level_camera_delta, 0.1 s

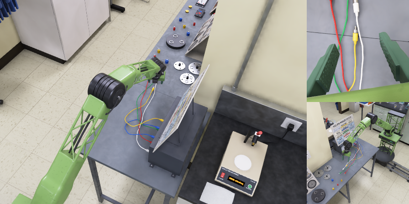R 91 1410 1257, 5 92 38, 99 -1 -11, 68. Base. Camera 1509, 4 79 61, 100 -5 0

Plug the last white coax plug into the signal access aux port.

R504524528511512497500 B500500500
